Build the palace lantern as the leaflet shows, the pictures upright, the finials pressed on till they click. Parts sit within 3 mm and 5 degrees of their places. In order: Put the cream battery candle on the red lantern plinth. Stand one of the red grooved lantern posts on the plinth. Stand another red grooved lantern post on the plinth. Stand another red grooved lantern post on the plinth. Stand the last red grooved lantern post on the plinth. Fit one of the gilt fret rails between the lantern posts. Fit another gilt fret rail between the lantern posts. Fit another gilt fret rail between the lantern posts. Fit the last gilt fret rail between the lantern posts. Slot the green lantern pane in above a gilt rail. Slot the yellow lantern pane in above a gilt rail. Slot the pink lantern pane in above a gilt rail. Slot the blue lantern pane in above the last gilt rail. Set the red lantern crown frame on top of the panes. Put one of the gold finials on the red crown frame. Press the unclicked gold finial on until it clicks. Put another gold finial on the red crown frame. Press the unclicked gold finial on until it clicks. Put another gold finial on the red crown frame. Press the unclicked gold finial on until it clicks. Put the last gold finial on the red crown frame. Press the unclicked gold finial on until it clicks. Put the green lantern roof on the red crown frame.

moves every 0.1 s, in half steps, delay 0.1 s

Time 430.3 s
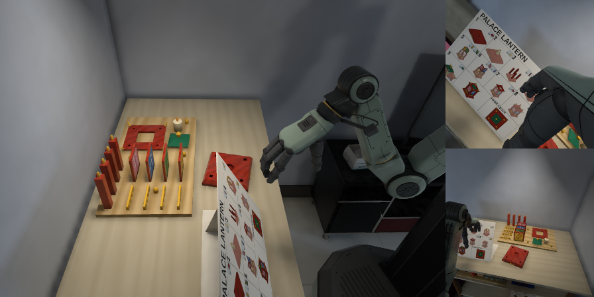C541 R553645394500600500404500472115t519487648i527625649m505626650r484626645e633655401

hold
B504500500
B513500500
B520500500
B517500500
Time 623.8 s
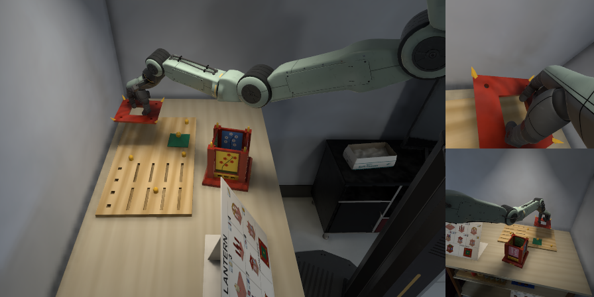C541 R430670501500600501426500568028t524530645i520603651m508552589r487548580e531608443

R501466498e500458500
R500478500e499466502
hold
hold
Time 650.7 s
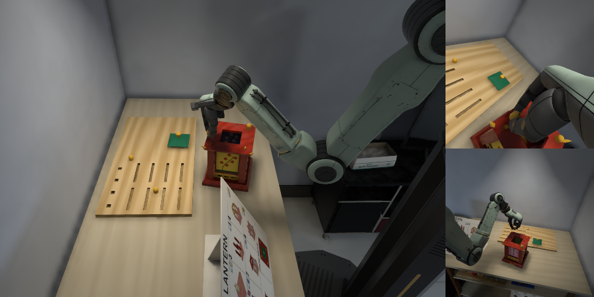C541 R498655447500600500467500594004t520539648i522571650m508554576r486552567e580649407

R502528497498498499500
hold
hold
R500500500
hold
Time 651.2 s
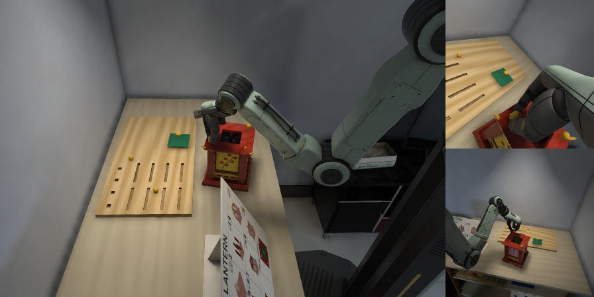C541 R498659447500600499466501594004t520539648i522571650m508554576r486552567e582650407

R503504499t503509498i501491497
R505506498502500501500
R503508499
R501510498
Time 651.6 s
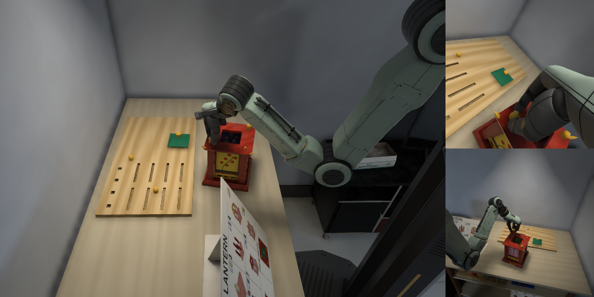C541 R499660447500600500466500594004t521539649i522571650m508554576r486552567e584650406

R500512500
R500512500
R502508501
hold
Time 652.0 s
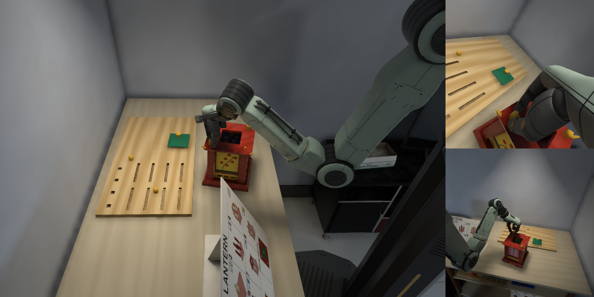C541 R499663447500600500466500594004t521539649i522571650m508554576r486552567e585651406

R500500500t500510497
hold
Rt500508498i501492498
Rt501503499i501497499
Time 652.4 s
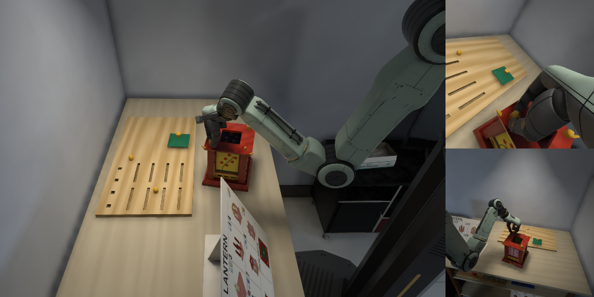C541 R499663447500600500466500594004t520539649i522571650m508554576r486552567e585651406

R500502500t501499500i500499500
Ri500500499
Rt501499500i500501500
Rt500499500i500501500
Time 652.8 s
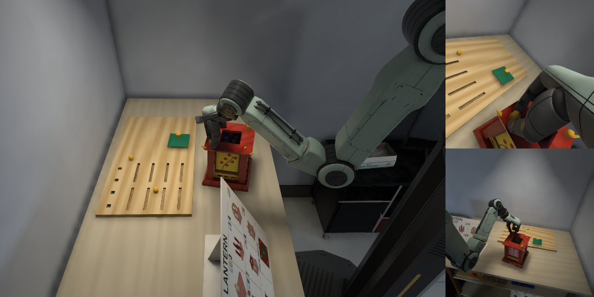C541 R499663447500600500466500594006t521538649i522572650m508554576r486552567e585651406

Rt500498500i499502500
R499492497508500502500t500494500i499506500m500500502r500499502
R499484493516500504500t499496500i499506500m500499506r500498506
R499486493514500503500t499498500m500496507r500499506
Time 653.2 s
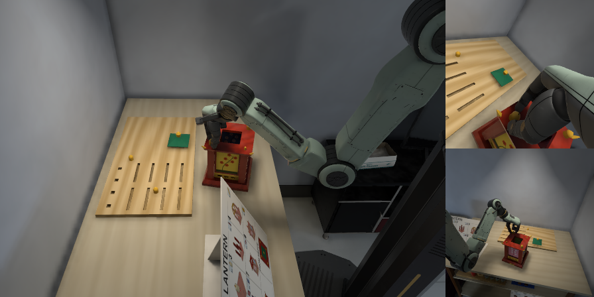C541 R499661446498600506466494594014t521533649i521578650m508554578r486551570e587651405

Rm500500506r501499506
Rm500501505r501499506
Rm500501505r500498505
R502500501m500499504r500499504
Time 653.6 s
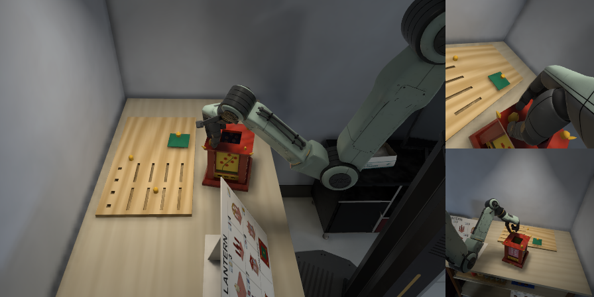C541 R499661446498600508467491594014t520533649i521579650m508553586r487549578e587651404

Rm500500503
Rt499503500i500496500m500500502
Rt499505500i500494500
R501500503t500505500i501494500
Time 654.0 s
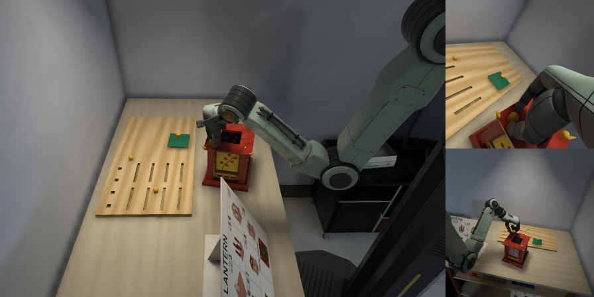C541 R499661446498600508466491594009t519535649i521576650m508552589r487549580e587651404

R501500503499498502500t500505500i501494500
Rt500504500i501494500
R501500498500500500500t500504500i501494500
R500502500t500501500i500498500
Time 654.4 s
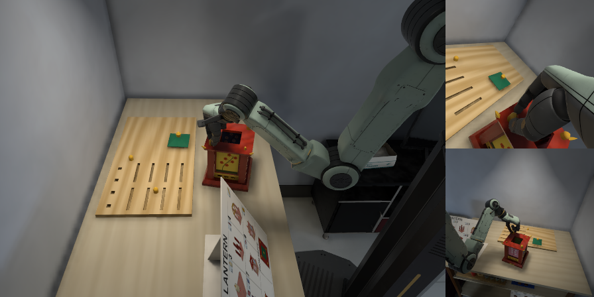C541 R499660446497600508466492594002t520540649i522570651m508552589r487549580e588651404

R500506500t501506498i501494497m500500499r500500499
R500510500i501493497m500500497r500500497
R500514500t500508498i501492498r500500496
R500516500m500500497
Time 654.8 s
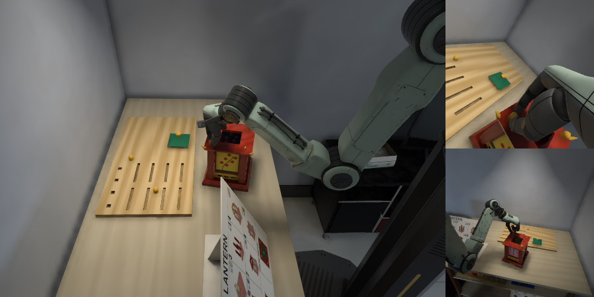C541 R499661446497600508466491594001t519541648i522569650m508552587r487549577e588651404

R501518498m500500497r500500498
R500520500i501491497
hold
hold
hold
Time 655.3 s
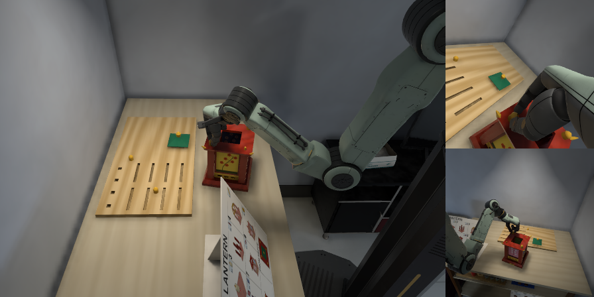C541 R499661446496600508466491594001t519541648i521570651m508552584r487549575e588651404

R500502500t501504499i501495499
R498484499t500501500i500499500
R490464497499498497500t500499500i500501500
R480452491498492499500
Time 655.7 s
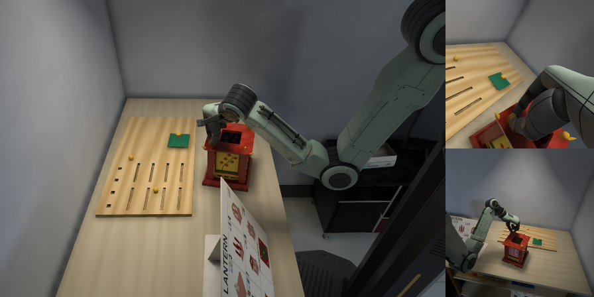C541 R498658446497600508465492593000t519542648i522569650m508552584r487549575e585651405

R455470482498484499500t500495500i499506500m500500502r500500502
R432496474497478498500t500493500i499508500m500500503r500500503
R418518470495476497500t501490500i499510499r500500503
R414532470496474500500i499508500m500500503r500500502
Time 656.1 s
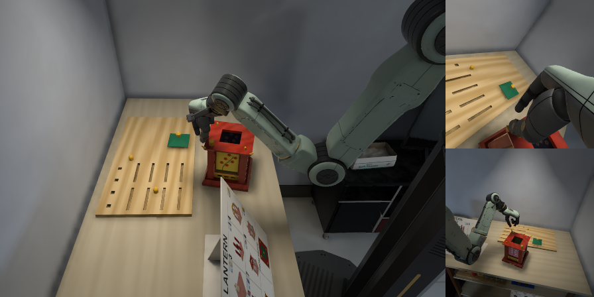C541 R485655441499600505451495587012t519534649i521577650m508552587r487549578e575648405

R415540468496472500500t500496500r500500502
R417544468496472500500m499500502
R421552469496474500500
R426562472496476500500m500500501
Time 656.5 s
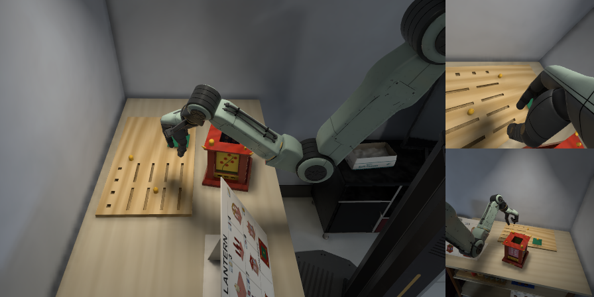C541 R466666434500600502434499575018t519530649i520582650m508552589r487549580e567644405

R436572476497480501500
R445578479497482501500
R460584485497486501500
R474586490498492503500
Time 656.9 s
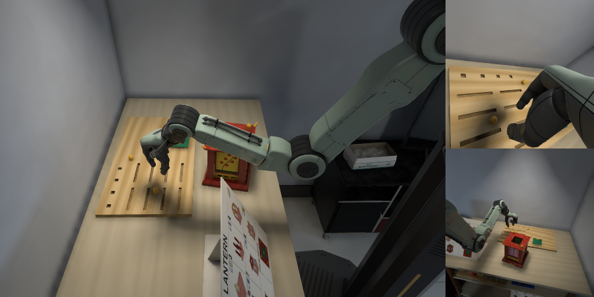C541 R454683429502600500425502566018t519530649i520582650m508552589r487549580e562642405

R487574495498496503500
R497552498
R502528501501500503500
hold
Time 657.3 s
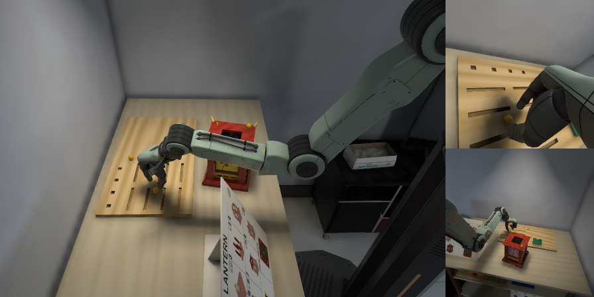C541 R452695428501600499423502564018t519530649i520582650m508552589r487549580e563643405

hold
hold
R496524503t500502500i500497500
R494544506t500505500i501494500
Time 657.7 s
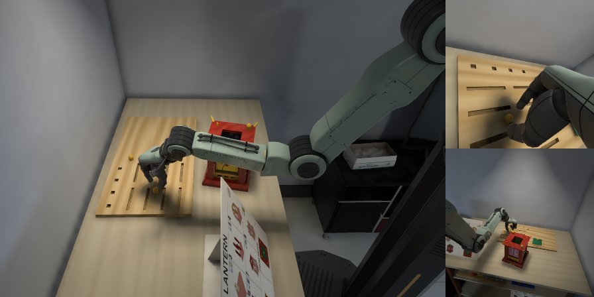C541 R452697428501600499423501564017t519530649i520581650m508552589r487549580e563643405

R497542505i501493500
R499528502t500504500i501493500
R502514501t500504500i500494500
Ri500494500
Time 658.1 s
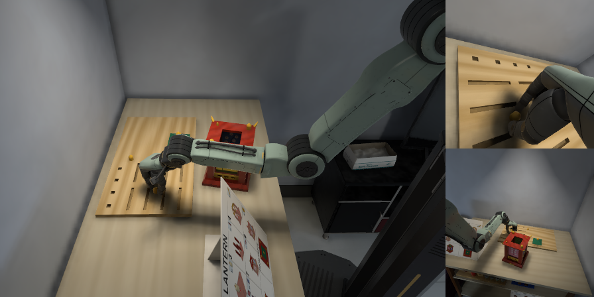C541 R451703429501600499423501564007t520536649i521573651m508552590r487549580e563642406

Rt500504500i501494500
Rt500501500i500497499
R500496500t500505499i501494498m500500498r500500499
R501476498t501509497i502491496m500499496r500500496
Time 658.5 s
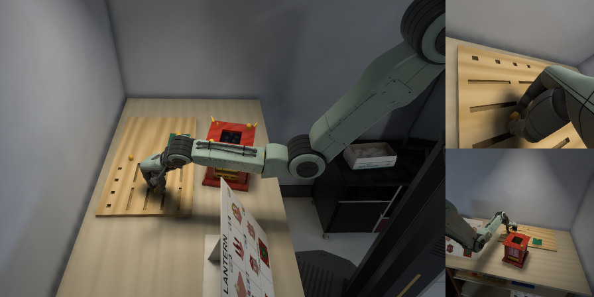C541 R452702429501600499424501564005t519537649i521570650m508552588r487549579e563642406

R506450497500498500500
R518424492500494500500t501510497i501491497m500500496r500500496
R535410487500490500500t501510498m500500496r500500497
R551412483500486500500m500500496r500500497
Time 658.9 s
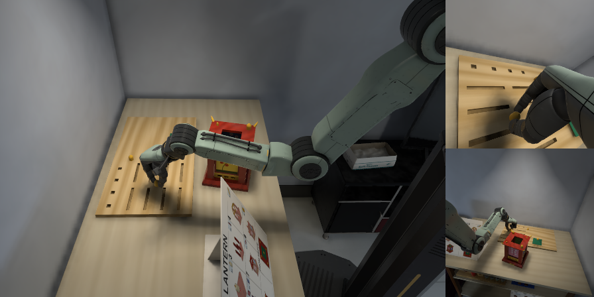C541 R456688428500600500421500561004t519538648i521570650m508552584r487549574e567644405

R566426480499482497500m500500496r500501497
R580438480499478497500
R590446482499474497500m500500496r500501497
R597454490499472497500
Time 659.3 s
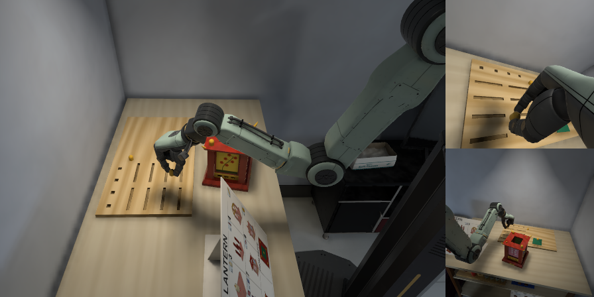C541 R473673423500600500412500547004t519538649i521570650m508552579r487550571e580649405

R601458499499470497500m500501497r500501497
R602462506499468497500
R600462517499468497500
R599462528499470497500m500501499r500501499
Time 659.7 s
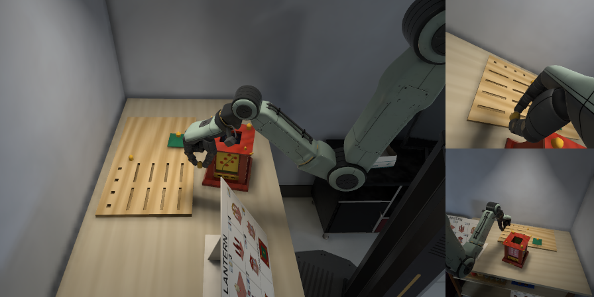C541 R498662425499600500403499523004t519538649i521570650m508553576r487551568e596653405

R594462537499470497500
R588468544499472497500
R581474548499474497500
R573482550500476496500
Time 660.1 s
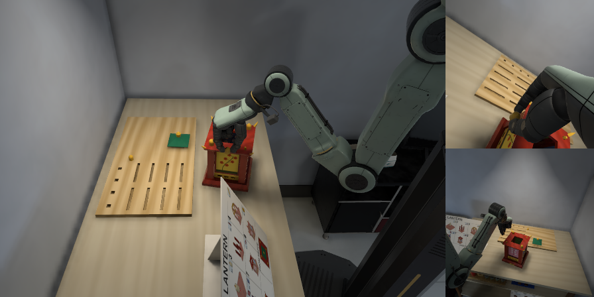C541 R515656433499600500400499504005t519538649i521570650m508554576r487552567e604653405

R565494552500478496500
R548510541499484497500
R525524521499492497500
R507524508
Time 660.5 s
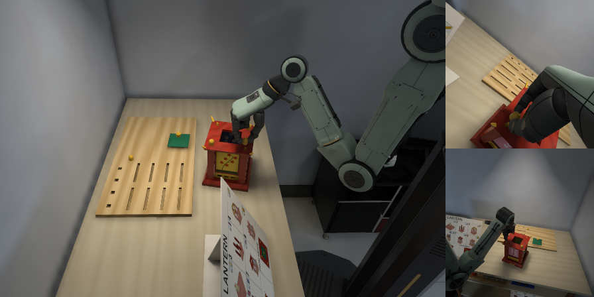C541 R526658442500600499400500492005t519538649i521570650m508554576r487552567e606653405

hold
R500502500
hold
hold
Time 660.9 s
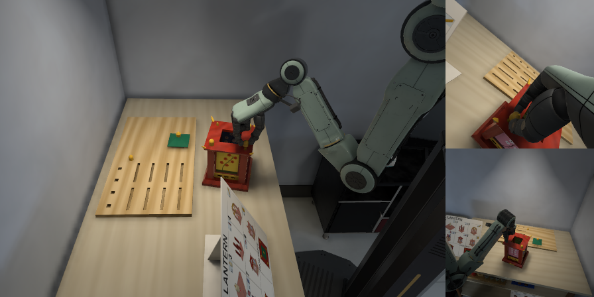C541 R526659442501600500400501492005t519538649i521570650m508554576r487552567e606653404

R500502500
R498506499
R499508497502498501500
R500510500
